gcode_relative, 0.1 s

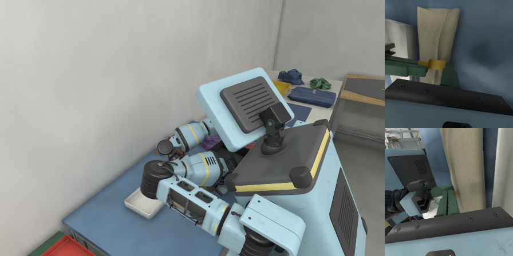R 415 -10 54, -83 1 -56, 56 0 -83, 2. L 373 -15 16, 47 1 -88, -88 0 -47, 0. Base. Camera -28 707 821, 47 -72 -50, -84 -54 -1

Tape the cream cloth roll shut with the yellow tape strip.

T1 G91 G1 X1.6 Y-0.2 Z-1.7 A0.1 B-1.5 C0.0 S2.7
T2 G91 G1 X0.0 Y0.0 Z0.0 A0.0 B0.0 C0.0 S3.2
